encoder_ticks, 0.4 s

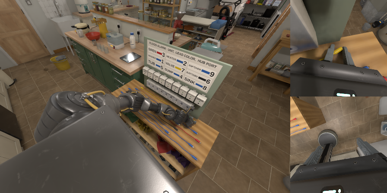R joints -20 134 30 127 -64 33 155, 391 -383 442, 0 0 -100, 0 -100 0, 110. L joints 44 26 -79 72 -4 -29 -112, 665 138 15, 71 -29 -64, -38 -93 0, 27. Torso joints 870. Base. Head 48 47. Camera 103 59 745, 46 51 -73, 74 -67 0
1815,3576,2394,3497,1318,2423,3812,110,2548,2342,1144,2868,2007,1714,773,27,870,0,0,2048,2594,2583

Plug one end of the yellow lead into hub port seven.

1816,3576,2394,3496,1318,2423,3811,110,2521,2311,1157,2891,2076,1570,801,0,870,0,0,2048,2592,2583
